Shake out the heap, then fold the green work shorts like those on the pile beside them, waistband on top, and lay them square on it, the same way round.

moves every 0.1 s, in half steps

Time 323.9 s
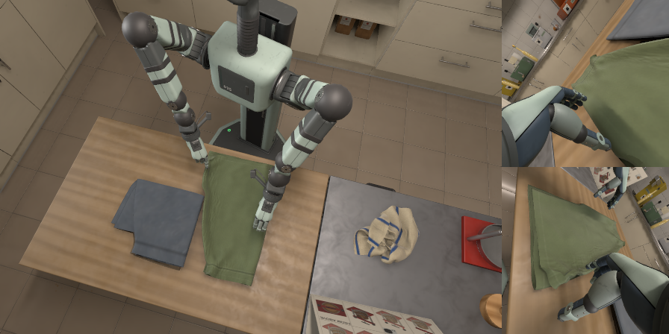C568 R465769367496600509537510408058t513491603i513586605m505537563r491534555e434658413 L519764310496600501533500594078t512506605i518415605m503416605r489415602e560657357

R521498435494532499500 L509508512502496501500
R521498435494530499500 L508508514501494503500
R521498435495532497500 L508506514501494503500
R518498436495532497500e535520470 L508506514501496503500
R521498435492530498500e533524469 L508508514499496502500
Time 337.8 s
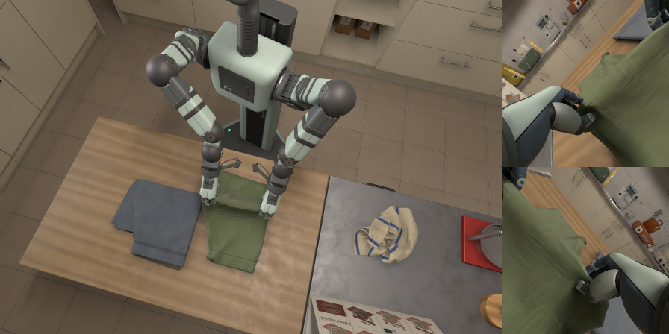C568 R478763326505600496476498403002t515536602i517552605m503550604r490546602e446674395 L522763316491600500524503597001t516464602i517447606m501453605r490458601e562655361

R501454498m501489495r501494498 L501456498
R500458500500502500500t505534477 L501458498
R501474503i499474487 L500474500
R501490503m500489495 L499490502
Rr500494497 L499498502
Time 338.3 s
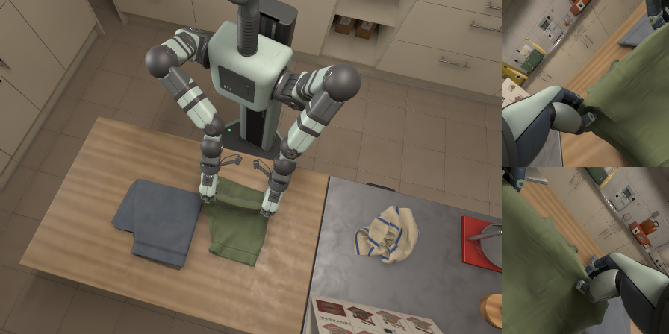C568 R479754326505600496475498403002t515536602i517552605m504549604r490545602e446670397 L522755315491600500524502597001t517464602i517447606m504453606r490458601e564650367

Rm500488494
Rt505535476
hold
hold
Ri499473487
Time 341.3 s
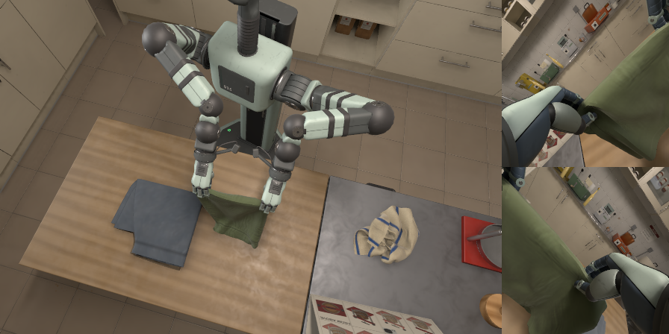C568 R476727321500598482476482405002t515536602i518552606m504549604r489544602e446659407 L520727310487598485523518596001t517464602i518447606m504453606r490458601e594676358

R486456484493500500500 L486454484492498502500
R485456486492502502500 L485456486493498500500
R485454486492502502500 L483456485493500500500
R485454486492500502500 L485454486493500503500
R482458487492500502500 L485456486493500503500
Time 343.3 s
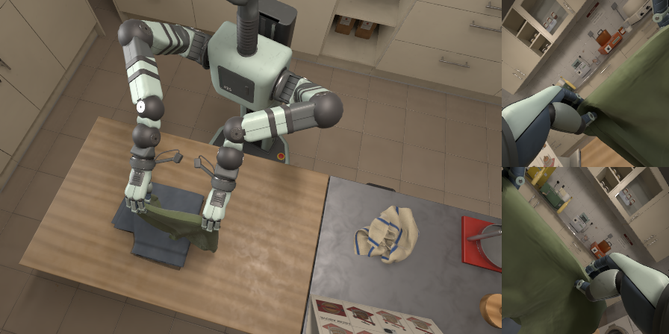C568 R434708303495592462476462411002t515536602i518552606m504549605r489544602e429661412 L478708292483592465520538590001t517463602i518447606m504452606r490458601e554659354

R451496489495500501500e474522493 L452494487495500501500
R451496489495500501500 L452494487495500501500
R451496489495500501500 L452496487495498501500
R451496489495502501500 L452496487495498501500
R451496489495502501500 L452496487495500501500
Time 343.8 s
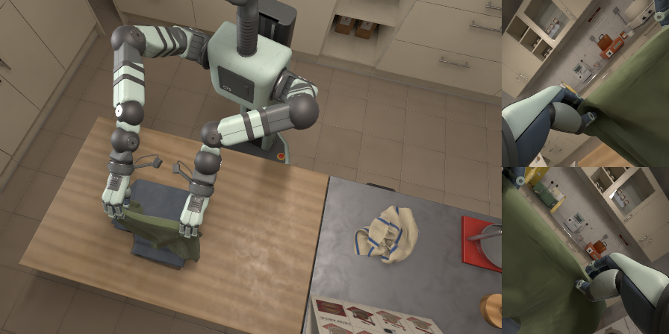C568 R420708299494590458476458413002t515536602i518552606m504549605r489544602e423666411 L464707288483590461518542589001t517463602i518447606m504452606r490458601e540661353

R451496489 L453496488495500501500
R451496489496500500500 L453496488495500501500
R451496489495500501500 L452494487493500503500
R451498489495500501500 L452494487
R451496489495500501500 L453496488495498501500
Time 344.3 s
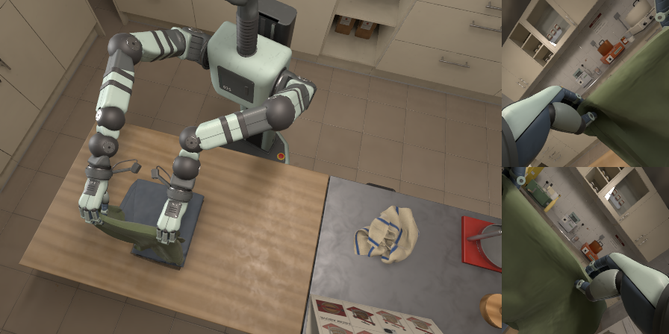C568 R406707294494589454476454414002t516536602i518552606m504549605r489544602e419671409 L450707283481589457518546587001t517463602i518447606m504452606r490458601e526665354

R461496491495500501500 L461496491495498501500
R480496497 L480496497
L499496502
hold
hold
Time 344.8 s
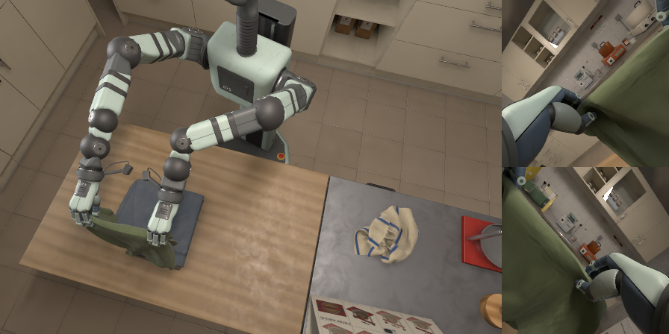C568 R402707293493588453477453415002t516536602i518552606m504549605r489544602e418673408 L446707282481588456517547586001t517463602i518447606m504452606r490458601e520667356

R502498501
hold
hold
hold
hold
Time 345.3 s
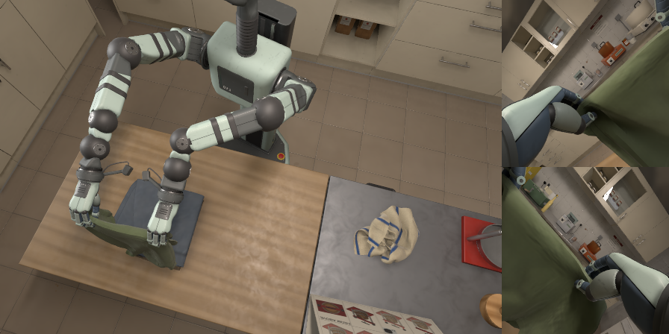C568 R402707293493588453477453415002t516536602i518552606m504549605r489544602e418673408 L446707282481588456517547586001t517463602i518447606m504452606r490458601e520667355

hold
hold
hold
hold
hold
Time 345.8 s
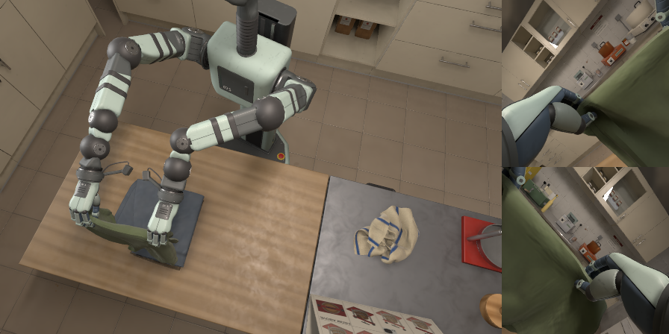C568 R402707293493588453477453415002t516536602i518552606m504549605r489544602e418673408 L446707282481588456517547586001t517463602i518447606m504452606r490458601e520667355

hold
hold
hold
hold
hold
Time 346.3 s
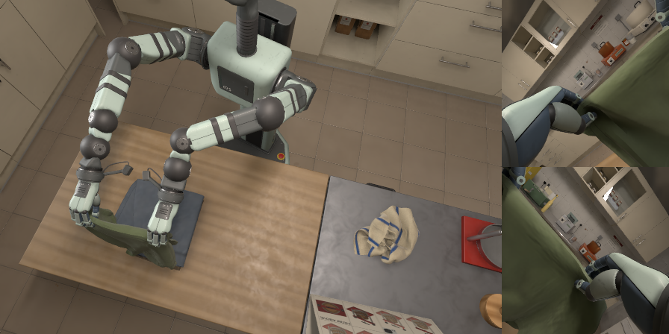C568 R402707293493588453477453415002t516536602i518552606m504549605r489544602e418673408 L446707282481588456517547586001t517463602i518447606m504452606r490458601e520667355

hold
hold
hold
hold
hold
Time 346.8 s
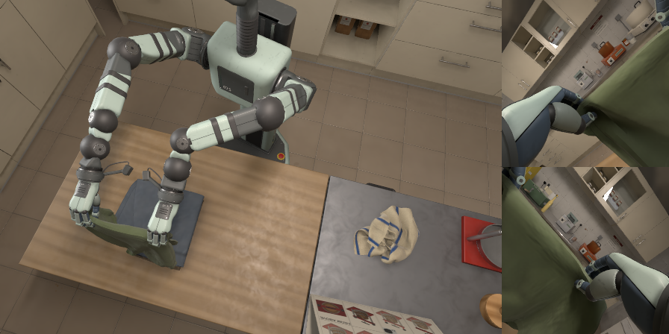C568 R402707293493588453477453415002t516536602i518552606m504549605r489544602e418673408 L446707282481588456517547586001t517463602i518447606m504452606r490458601e520667355

hold
hold
hold
hold
hold
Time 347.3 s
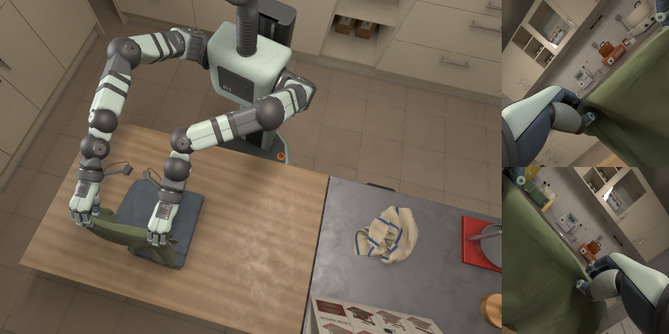C568 R402707293493588453477453415002t516536602i518552606m504549605r489544602e418673408 L446707282481588456517547586001t517463602i518447606m504452606r490458601e520667355

hold
hold
hold
hold
hold
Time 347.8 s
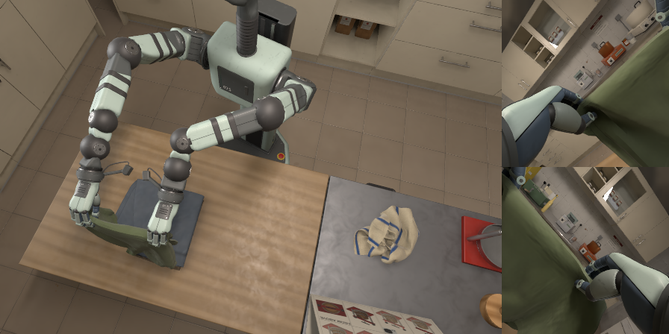C568 R402707293493588453477453415002t516536602i518552606m504549605r489544602e418673408 L446707282481588456517547586001t517463602i518447606m504452606r490458601e520667355

hold
R502498504500502500500 B500499501
L503498499 B500497502
L503498499500502500500 B500496503
R501496503500502500500 B499495504
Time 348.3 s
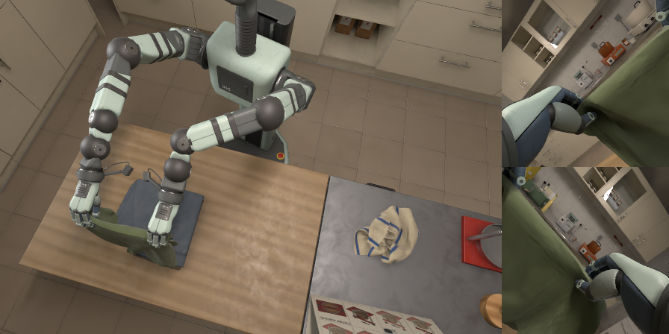C568 R402707293494588453476453415002t516536602i518552606m504549605r489544602e418673408 L446707282481588456518547586001t517463602i518447606m504452606r490458601e520668356

L502496501499502502500 B499494504
R504496505499502502500 L503496499499502502500 B499493505
R501498505499504502500 L503496499 B499492506
R501498503500504500500 L504498498500502500500 B499490508
R501498503500504500500 L502498497500504500500 B499489508
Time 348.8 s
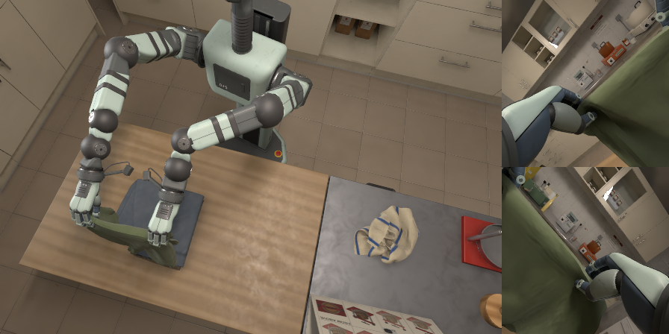C568 R402707293493588453476453415002t516536602i518552606m504549605r489544602e416673408 L446707282481588456517547586001t517463602i518447606m504452606r490458601e519668358

L501498498 B499489508
R502498504500504500500 L501498498500502500500 B499488509
R502496504500506500500 L502496497499504502500 B499487510
R502496504 L503496495499504502500 B499486510
R502496504499504502500 L502498497500504500500 B499486511
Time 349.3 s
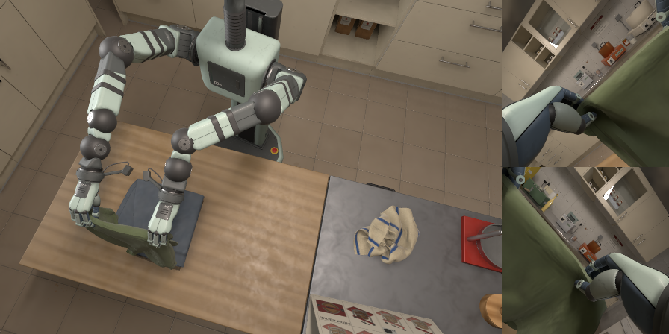C568 R402707293493588453477453415002t516536602i518552606m504549605r489544602e413672408 L446707282481588456517547586001t517463602i518447606m504452606r490458601e518668361

R502498504499506502500 L502498497500504500500 B499485511
R502498504498506499500 L503498495500504500500 B498485512
R502498504498504499500 L503498495500504500500 B498484512
R502498504500504500500 L502496497499506502500 B499484512
R502498504500506500500 L502496497 B499483512
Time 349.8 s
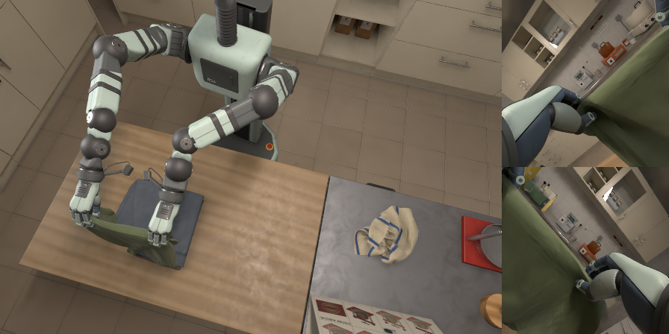C568 R402707293493588453477453415001t516536602i518552606m504549605r489544602e409672408 L446707282481588456517547586001t517463602i518447606m504452606r490458601e516669365

R501500503500506500500 L501500494500504500500 B498483513
R502498504500506500500 L500498496500506500500 B498484513
R504496505499506502500 L502496497 B499484512
R504496505499504502500 L505496496500504500500 B499484512
R501498503500504500500 L500500496500506500500 B498484512
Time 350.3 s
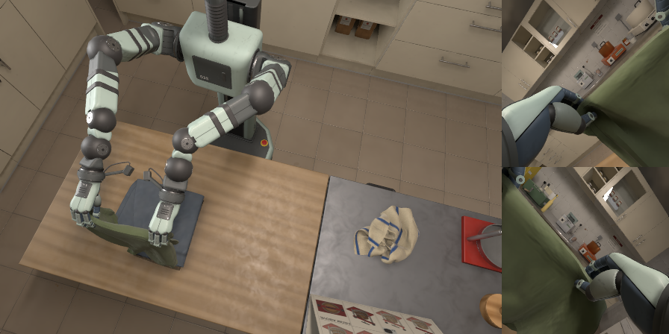C568 R403707293493588453477453415001t516536602i518552606m504549605r489544602e405672408 L446707282481588456518547587001t517463602i518447606m504452606r490458601e513669369

R501498503500506500500 L500498496 B498484512
R501498505500506500500 L502496497499504502500 B499484512
R501496505500504500500 L502496497499504502500 B499485511
R502498501500504500500 L502498497500504500500 B499486511
R501498503500506500500 L502498497500504500500 B499487510
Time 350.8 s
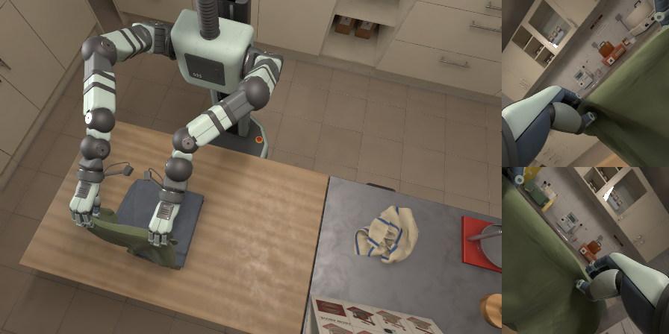C568 R403707293494588453477453415001t516536602i518552606m504549605r489544602e401671407 L446707282481588456517547587001t517463602i518447606m504452606r490458601e511670373

L502498497500504500500 B499487510
R502496504499504502500 L504498498 B498487509
L501496498499502502500 B499489508
R499498506498504499500 L500496500499504502500 B499490508
R502498504 L503498499 B499491507
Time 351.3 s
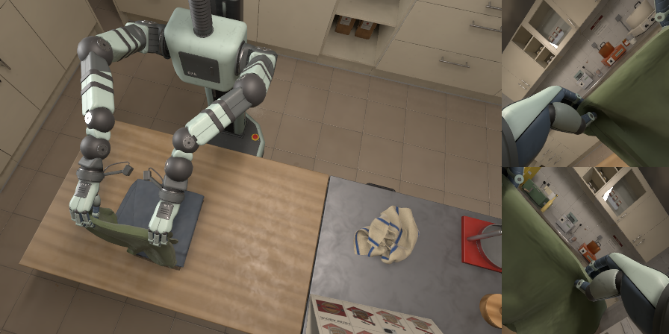C568 R403707293494588453476453415001t516536602i518552606m504549605r489544602e399671406 L446707282481588456517547586001t517463602i518447606m504452606r490458601e508671376

R503500502500502500500 L505500499500502500500 B499492506
R501498503499504502500 L503496499 B500493505
B499494505
R500498504500502500500 L502498501500502500500 B499495504
B500496503
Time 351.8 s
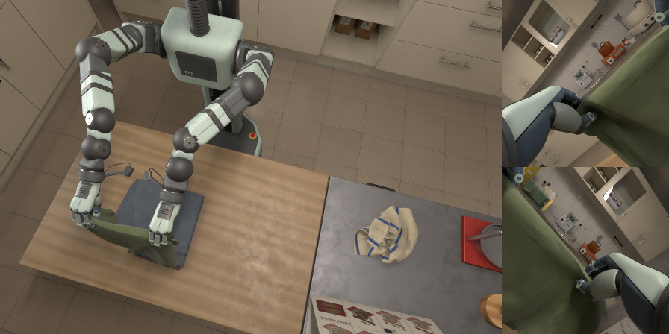C568 R403707293493588453477453415001t516536602i518552606m504549605r489544602e397671406 L446707282481588456518547587001t517463602i518447606m504452606r490458601e507672378

hold
R501498503 B500499501
hold
hold
hold
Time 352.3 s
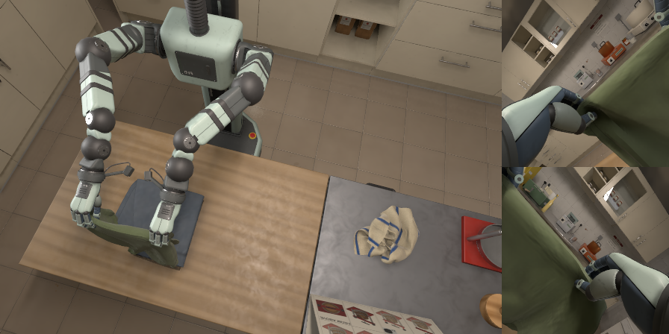C568 R403707293493588453477453415001t516536602i518552606m504549605r489544602e397671406 L447707282481588456517547587001t517463602i518447606m504452606r490458601e507672378

hold
hold
hold
hold
hold
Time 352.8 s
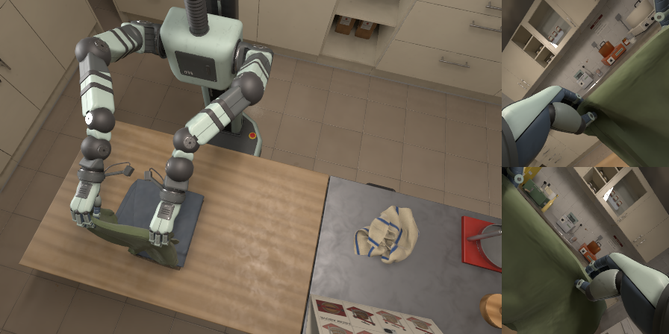C568 R403707293493588453477453415001t516537602i518552606m504549605r489544602e397671406 L447707282481588456517547587001t517463602i518447606m504452606r490458601e507672378

hold
hold
hold
hold
hold
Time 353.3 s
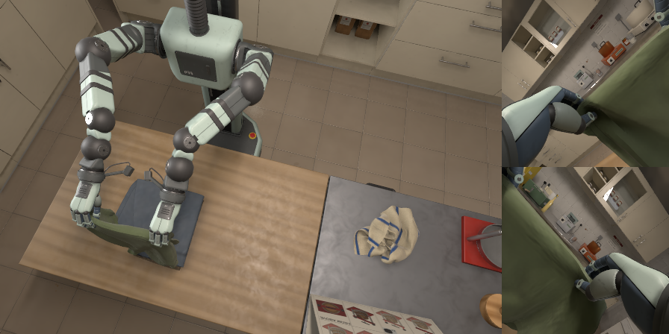C568 R403707293493588453477453415001t516537602i518552606m504549605r489544602e397671406 L447707282481588456517547587001t517463602i518447606m504452606r490458601e507672378

hold
hold
hold
hold
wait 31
R495504485497500501500 L495506485497500501500
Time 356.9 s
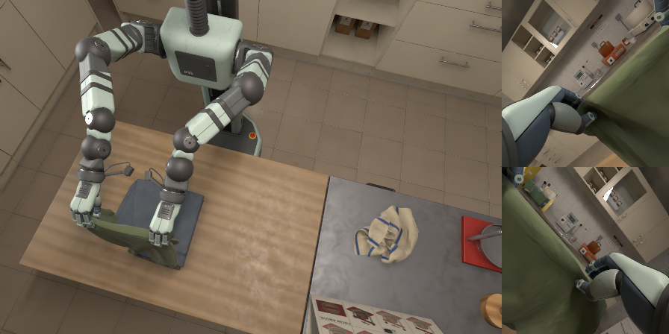C568 R403707293493588453477453415001t516537602i518552606m504549605r489544601e397671406 L447707282481588456517547587001t517463602i518447606m504452606r490458601e507672378

R490512466 L491512464495500501500
R488518455497502501500 L488518455
R488516455495502501500 L488518455496498500500
R488516462 L489516460495498501500
R488516469495500501500 L491514469495500501500
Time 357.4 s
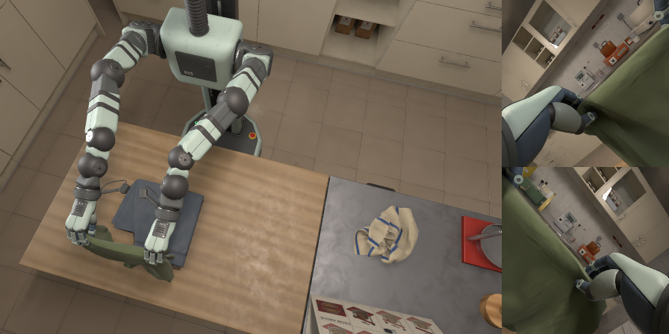C568 R399712280492587451477450416001t516537602i518552606m504549605r489544601e405685397 L443712270481586453516550585001t517463602i518447606m504452606r490458601e495684374

R489518479495502501500 L495514478495500501500
R495514490495502501500 L498514487
R499506495493500500500 L503516490496498502500
R497508498 L499514497495500501500
R496518500497502501500e485532498 L496514500e495540497
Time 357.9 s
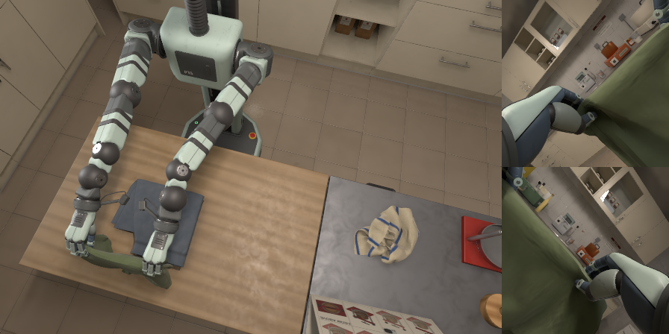C568 R398716275492585447477447418001t516537602i518552606m504549605r489544601e412700392 L441717264480585451516553583001t517463602i517447606m504452606r490458601e485698373

R500522500496502502500 L500518500
R501530503e487506502 L501530503497500501500e508530495
R496520507m500488494e488498504 L508522502e516502496
R497524512e500490504 L506526513e517478499
R501512517e512464507 L507510519e519454500
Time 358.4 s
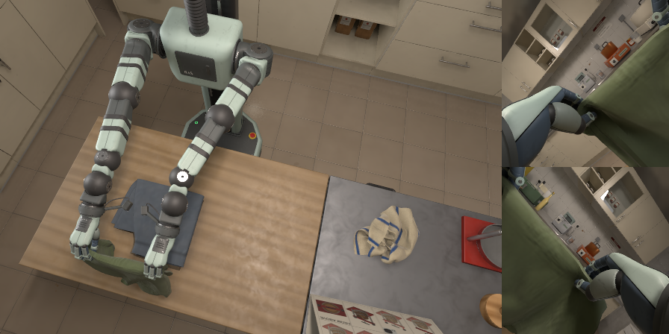C568 R398724273491584446478445419001t516537602i518552606m503549605r489544601e411701392 L441724262480583449516555582001t517463602i517447606m504452606r490458601e487699372

R499516528t503535476 L509516527
R502512532 L510514530
R505518531i498472486 L510518530
R503518530m502488494 L507518527
R503516530 L508516529502498501500
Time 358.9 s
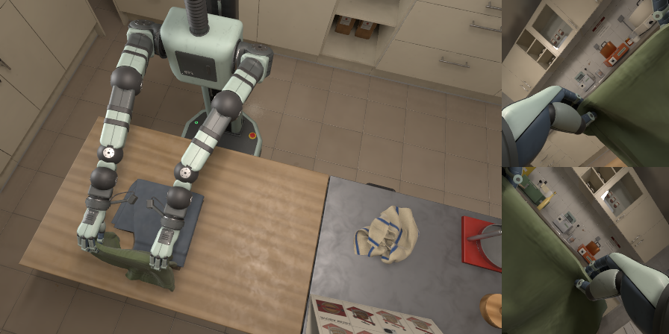C568 R399729279491584446477446419001t516537602i518552606m503549605r489544601e417687396 L442729268480583448516555582001t517463602i517447606m504452606r490458601e492687374

R505514531e500478507 L507514530
R506514532t503535475e493480508 L507514530
R505516531e491484506 L509516531
R506518529498500499500e490488505 L509518531
R507518530497500501500e490488505 L508518529497500501500
